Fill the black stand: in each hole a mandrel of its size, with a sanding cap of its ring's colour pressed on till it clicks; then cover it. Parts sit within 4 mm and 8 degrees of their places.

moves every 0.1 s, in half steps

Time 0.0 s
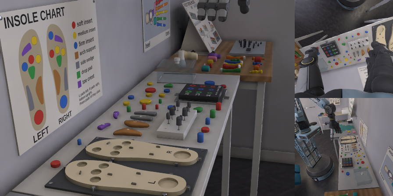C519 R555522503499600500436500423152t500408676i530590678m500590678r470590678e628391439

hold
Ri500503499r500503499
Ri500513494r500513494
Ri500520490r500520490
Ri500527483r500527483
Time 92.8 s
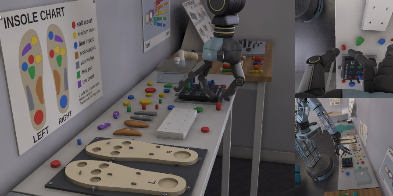C519 R553586519495600502405495531025t500475676i530625657m500523678r470624657e599421470

R500510500
R502524501t500503500m500498500
R502532501t500506500m500494500
R500530500
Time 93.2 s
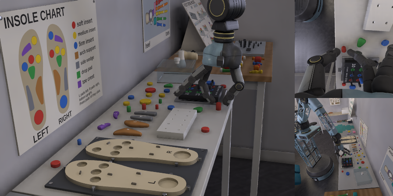C519 R553591519495600501405495531018t500478676i530625657m500519678r470624657e597424472

R500522500t500506500m500494500
R500514500t500506500m500494500
Rt500502499m500497499
Rt500502499i500495504m500496498r500496504
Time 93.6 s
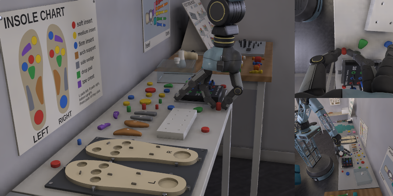C519 R553594519495600502405495531013t500481676i530624657m500517679r470624657e596426474

Ri500494505r500493506
Rt500502499i500493506r500494505
Ri500494505r500497502
R499494502i500495504r500497502
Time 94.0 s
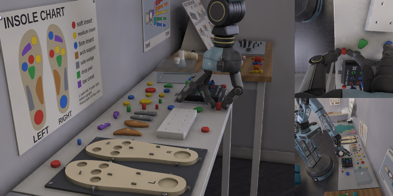C519 R553594519495600502405495531012t500481676i530616664m500517678r470617663e596426474

R497480508500498500500r500496503
R491464526500490500500
R484456553502478501500
R476454574499468502500
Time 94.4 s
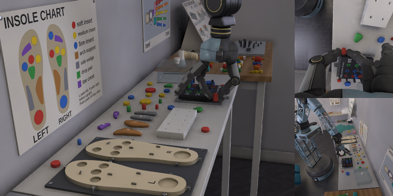C519 R551587526495600502402495521012t500481676i530615665m500517678r470614666e599424474

R474456587499464502500
R471456592499462502500
R471460592500460500500
R471466592502460501500
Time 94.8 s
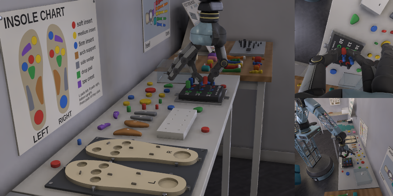C519 R545578544495600499400495494012t500481676i530614665m500517678r470614666e605429482

R472472593502462501500
R473478589500464503500
R473488582499466502500
R479502566500472500500
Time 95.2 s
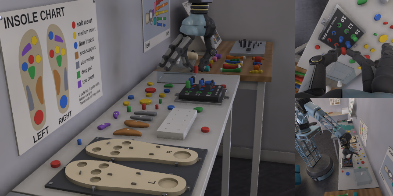C519 R540574562494600497405494469012t500481676i530614665m500517678r470614666e607440491

R486516544502482501500
R492520521502490501500
R497512508
hold
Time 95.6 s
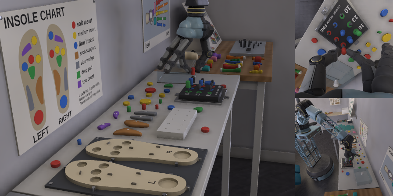C519 R538577566494600497407494463012t500481676i530614665m500517678r470614666e606447495

hold
hold
R500504497
R500510497
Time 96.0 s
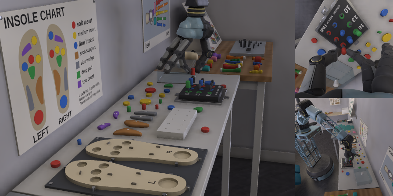C519 R538577566494600498407494463012t500481676i530614665m500517678r470614666e606446494

R500514497
R498516499
R500520500
R500522500t500501499i500499501m500497499
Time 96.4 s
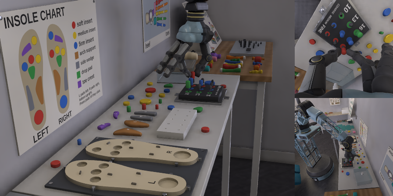C519 R538581566494600498407494463012t500481676i530614665m500517678r470614666e606448495

R502520501t500501500i500499500m500499500
R502516501t500499500i500500499m500501500
R502510501i500501499
Rt500499500m500501500
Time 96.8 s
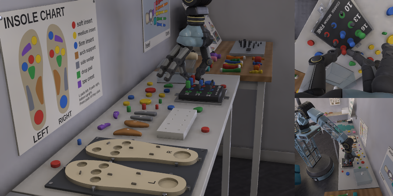C519 R538584566494600498407494463015t500480676i530614665m500518679r470614666e605450496

Rt500499500m500501500
Rt500497500m500503500
Rt500497500r500501499
Ri500505496r500506496
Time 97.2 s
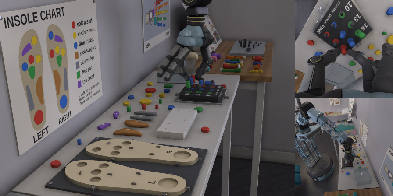C519 R538584566494600498407494463020t500478676i530615665m500521679r470614665e605450496

R498488499i500507494r500508494
R498468499i500508494r500508494
R498446499r500505496
R495432496500498500500i500503498
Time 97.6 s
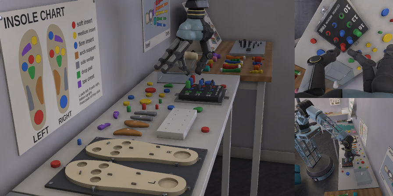C519 R538577566494600498407494463021t500477676i530624658m500521679r470623659e606447495

R477440481500492500500i500501499r500502498
R447460457501482498500
R422486437500472497500
R410504430500468497500i500502498
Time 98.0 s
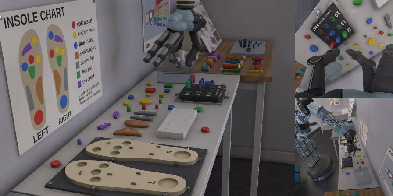C519 R527570556495600497413495450021t500477676i530623659m500521679r470624657e603442490

R409516427501468498500
R408522426501468498500i500503497
R407526423500466500500
R409530427500466500500
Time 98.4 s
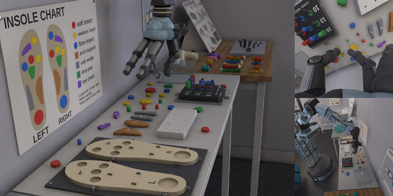C519 R508574542497600497427496431021t500477676i530622659m500521679r470625657e592446486

R414534428500468500500
R409534427503468500500
R414538431503470500500
R422540437502472501500
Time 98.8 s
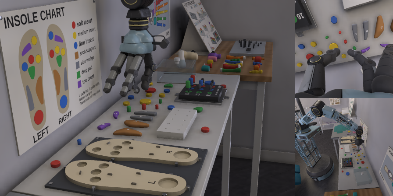C519 R490582528499600498444497417021t500477676i530622659m500521679r470625657e580452482

R439538451500478500500
R458534465500484500500
R477524481
R490510493
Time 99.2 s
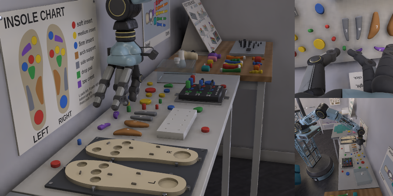C519 R483588521499600498452497412021t500477676i530622659m500521679r470625657e572459480

R498500499
hold
hold
R500510500
R498522499t500503500i500502498m500497500
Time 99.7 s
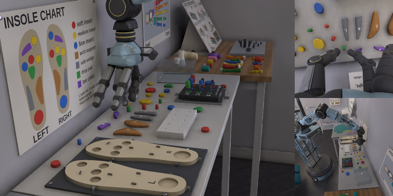C519 R483588521499600498452497412021t500477676i530622659m500521679r470625657e572460480

R498530496t500506500m500494500
R498526499m500494500
R500518500t500506499i500503497m500494499
R502512501t500506499m500493499
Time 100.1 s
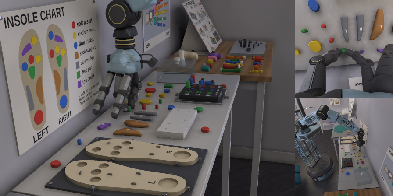C519 R482594521499600497452497412011t500482676i530621660m500516679r470625657e571463480

Rt500502499i500503498m500496498r500499501
Ri500502499r500496503
Rr500496504
Ri500499501m500497499r500496503
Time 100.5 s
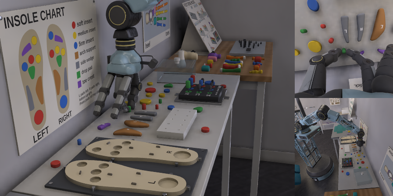C519 R482594521499600498452497412009t500483676i530623659m500515678r470622659e571463480

hold
R503496502i500499501r500498502
R508480503
R525466510500506500500
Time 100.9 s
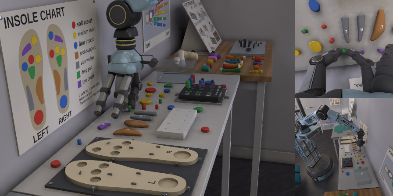C519 R483593521499600498452497412010t500483676i530622660m500516678r470620661e571462480

R548456519499512502500r500501499
R573460533499518502500
R590464540499522502500
R594468540497524500500
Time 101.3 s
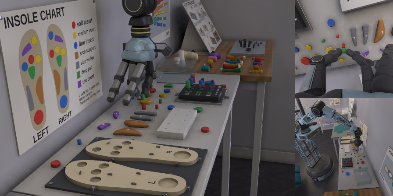C519 R496585527497600498442497418010t500483676i530621660m500516678r470618663e581451482

R597470540497524500500
R597474543498524499500
R598478541498526499500
R598480541497526500500
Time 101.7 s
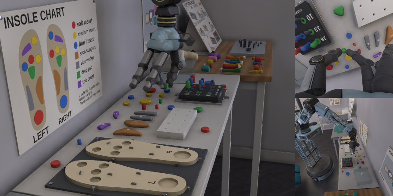C519 R515580535496600497429495430010t500483676i530621660m500516678r470618663e594441485

R599484544499524502500
R594488541499524502500
R586494535498522499500
R566500528498518499500
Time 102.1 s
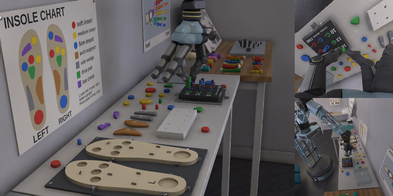C519 R534577543495600497418494443010t500483676i530621660m500516678r470618663e605435487

R546508521498512499500
R526510511
R512508504
hold
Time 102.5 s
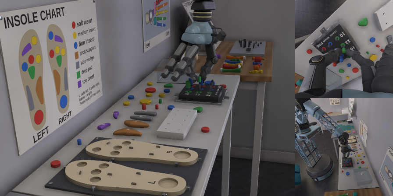C519 R541579546495600496415494447010t500483676i530621660m500516678r470618663e609435488

R500500500
hold
R500500500
R498504499
R498508499
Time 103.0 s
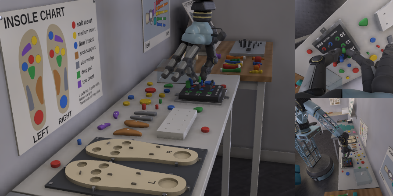C519 R541579546495600497415494447010t500483676i530621660m500516678r470618663e609435488

R500514500
R502516501502502501500t500501500m500497499r500502498
R500520500m500499500r500501499
R500522500500500500500t500499500m500501500r500501500
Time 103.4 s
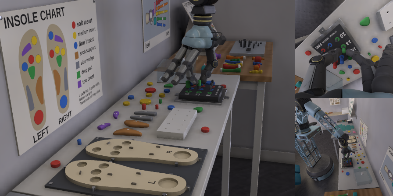C519 R541582546495600497415494448010t500482676i530621660m500516678r470616664e608437489

R500516500
Rt500499500m500501500
R500500500t500498500m500501500r500501500
Rt500497500m500503500r500498502
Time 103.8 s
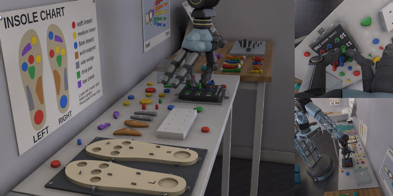C519 R541584546495600497415494448013t500481676i530621660m500517679r470618663e607438490

Rt500498500i500501499r500501499
Ri500502498r500504496
Rt500499500i500503497r500506495
R498490499r500508493
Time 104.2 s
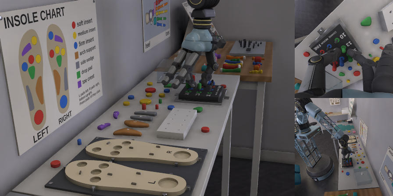C519 R541584546495600497415494448017t500479676i530621661m500520679r470617663e607439490

R497474498i500505496r500508493
R478462489500494500500r500505496
R451462479501484498500i500503497m500499500
R423476467501474498500t500498500m500502500
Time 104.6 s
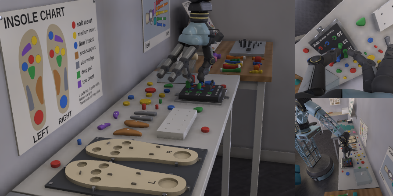C519 R537578544495600497418494444018t500479676i530624657m500520679r470624658e606436487

R409492459501470498500
R404506456501470498500
R404512458501470498500
R404520458501470498500
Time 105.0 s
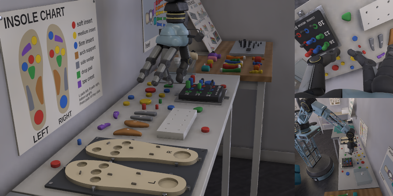C519 R518578536497600497431496428021t500477676i530624657m500522679r470625657e595440485

R407524458503470500500
R412528459502472501500
R422530464502474501500
R441532475500480500500
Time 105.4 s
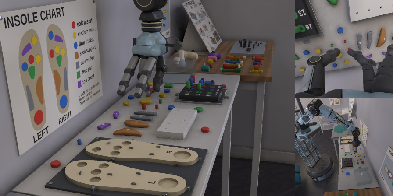C519 R500584528498600497447497415022t500477676i530624657m500522679r470625657e584449483

R460528484502488501500
R480520490502494501500
R494510495
hold
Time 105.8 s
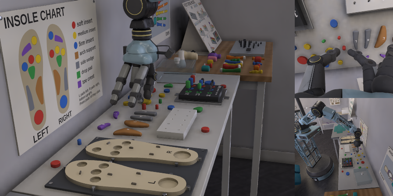C519 R495588526499600498452497412022t500477676i530624657m500522679r470625657e580454483

hold
hold
hold
R500510500
R498520499t500502500m500497500
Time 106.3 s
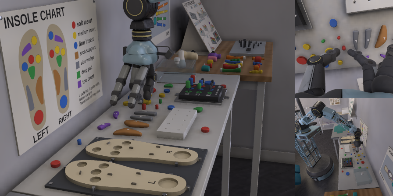C519 R494589525498600498452497412022t500477676i530624657m500522679r470625657e580454483

R498528499t500506500m500494500
R498526499m500494500
R500520500t500506500m500494500
R500512500t500506500m500494500
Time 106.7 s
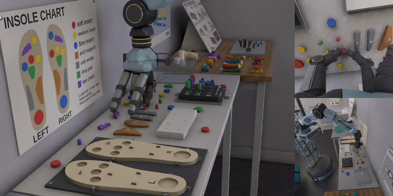C519 R494594525499600498452497412010t500482676i530624657m500516679r470625657e578457484

Rt500501500m500497499
R500504500t500501499i500498502m500496498r500497502
Ri500496504r500496503
Ri500495504r500496504
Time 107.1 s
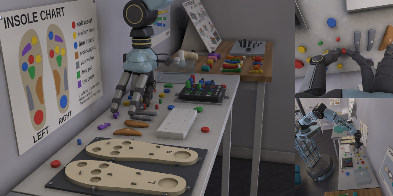C519 R494594525498600498452497412009t500483676i530622659m500515679r470621659e578458484

Ri500497502r500497503
R503492502
R506472505500496500500i500499501r500499501
R523452516500488500500
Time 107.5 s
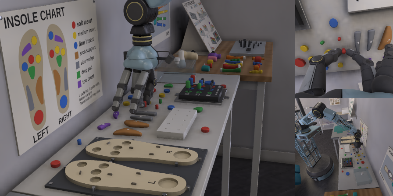C519 R495591526498600498454498411010t500482676i530620661m500515679r470620661e579456484

R549440535497476500500
R571444551497468500500r500501499
R583452562497462500500
R584462561497460500500
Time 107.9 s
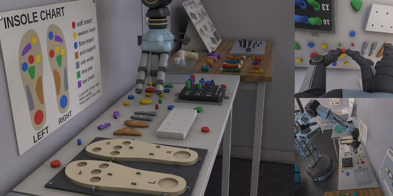C519 R509580536499600497476497403010t500482676i530619662m500515679r470619662e591449488

R584468561497460500500
R586476562497460500500
R584480561498460499500
R583484562498460499500
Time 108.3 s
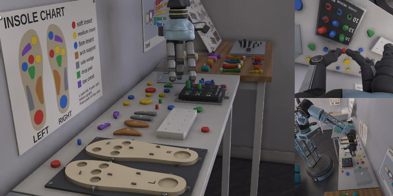C519 R526575548500600495504495400010t500482676i530618662m500515679r470618663e606447495

R583488562498460499500
R583496560498462499500
R575506554498464499500
R558516542498470499500
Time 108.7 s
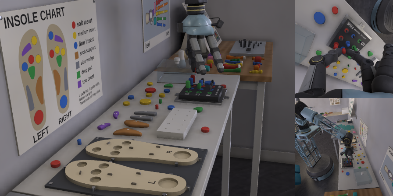C519 R541575559502600494528494404010t500482676i530618662m500515679r470618663e618449500

R541524529500480500500
R521522515500490500500
hold
R500504500
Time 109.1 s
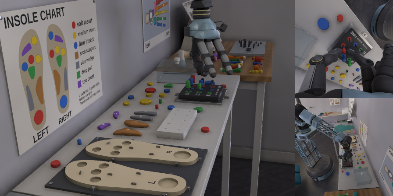C519 R546579563502600494537494407010t500482676i530618662m500515679r470618663e621452502

hold
hold
R498506499
R498512499
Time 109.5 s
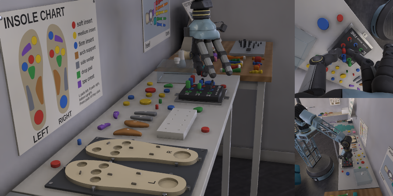C519 R546579563502600494537494407010t500482676i530618662m500515679r470618663e621452502

R498516499
R499516502t500501500m500497499r500502498
R500520500m500499500r500501499
R500522500t500499500m500501500r500501500
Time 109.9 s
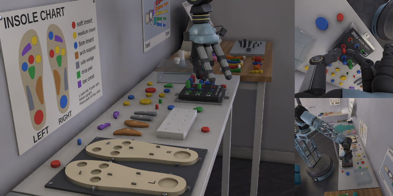C519 R546583563502600494537494407010t500482676i530618662m500516679r470617664e620454503

R501516498
Rt500499500m500501500
Rt500498500m500501500r500500501
R500500500t500497500m500503500r500501500
